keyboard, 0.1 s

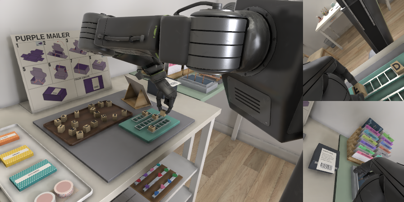R 252 225 965, 0 100 0, -37 0 93, 81, tips 13 -10 103, 18 89 104, 3 90 105, -11 90 102, -24 88 86. L 83 400 761, -5 100 2, -85 -5 52, 8, tips 13 -25 104, 13 -53 105, 6 -38 53, -8 -35 47, -18 -35 42. Base. Camera 1275, 4 43 90, 100 -9 0

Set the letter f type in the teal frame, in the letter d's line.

L> d1 e1 x8
